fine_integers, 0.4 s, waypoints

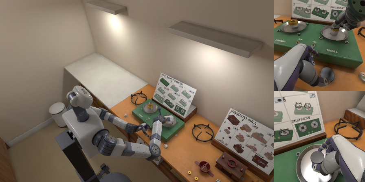R 724 -124 977, 38 47 -80, 77 -64 -1, 24, tips 15 20 124, 15 72 125, 6 45 63, -10 43 56, -22 42 51. L 508 -88 942, 31 -53 -79, -86 -51 0, 49, tips 15 -3 125, 15 -90 125, 6 -43 74, -10 -40 66, -22 -39 60. Base. Camera -112 -878 2323, 43 62 -66, 76 -64 -11
72386,-12395,97685,-24819,-11585,-8309,2401,1527,1954,12419,1518,7246,12524,649,4465,6271,-1012,4266,5580,-2176,4156,5102,50834,-8758,94217,23479,-13364,8005,4893,1507,-284,12461,1532,-9009,12541,618,-4347,7391,-1025,-4016,6581,-2168,-3885,5964,0,0,0

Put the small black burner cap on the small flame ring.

72365,-12387,97247,-24826,-11582,-8309,854,1645,3160,12216,1633,6048,12324,651,4436,6314,-968,4137,5691,-2101,4068,5174,50784,-8950,94243,23478,-13364,8006,4979,1499,-311,12463,1535,-9027,12540,620,-4360,7319,-1038,-4044,6544,-2100,-3891,5995,0,10,-2
